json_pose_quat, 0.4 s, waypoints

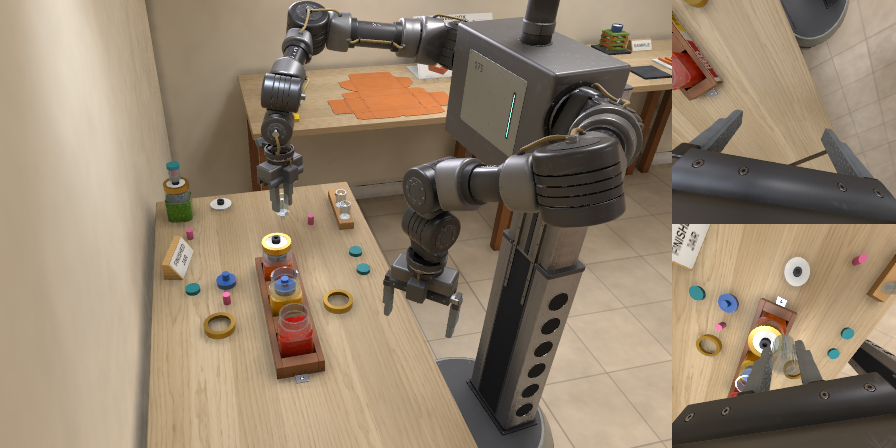R 558 -181 1072, 0 1 -100, -86 -51 0, 31. L 429 311 1092, 0 0 -100, -68 73 0, 110. Base. Camera 838 982 1832, -28 -77 -57, -94 33 1
{"right": {"position": [0.558, -0.181, 1.072], "rotation": [0.001, -0.868, 0.496, 0.003], "gripper": 0.031}, "left": {"position": [0.429, 0.311, 1.092], "rotation": [0.000, -0.367, 0.930, 0.000], "gripper": 0.110}, "base": [0.000, 0.000, 0.000]}

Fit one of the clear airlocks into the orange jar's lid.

{"right": {"position": [0.586, -0.148, 1.077], "rotation": [0.001, -0.895, 0.447, -0.001], "gripper": 0.026}, "left": {"position": [0.430, 0.310, 1.093]}}
